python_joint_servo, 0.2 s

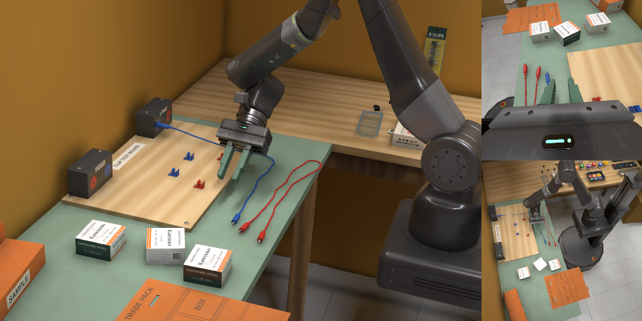R joints 11 45 88 57 70 50, 518 57 875, 5 79 -61, 100 -6 0, 24. Torso joints 413. Base. Camera 19 1468 1662, 28 -85 -45, -94 -34 5
arm.servo_j([0.186, 0.785, 1.536, 0.997, 1.220, 0.880])
arm.gripper.move(0.024)
torso.move(0.413)
base.move(0.000, 0.000, 0.000)

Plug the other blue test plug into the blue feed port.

arm.servo_j([0.125, 0.796, 1.591, 0.994, 1.209, 0.804])
